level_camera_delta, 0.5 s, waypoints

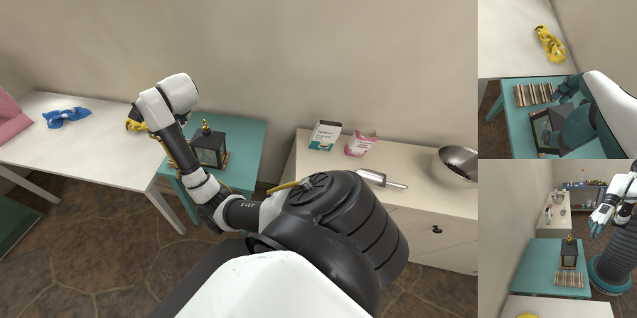R -206 417 442, 0 100 0, -58 0 81, 50, tips 15 15 124, 23 80 125, 6 80 125, -10 40 66, -21 39 60. Base. Head -47 51. Camera 719, 0 78 62, 100 0 0

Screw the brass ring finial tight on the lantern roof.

done
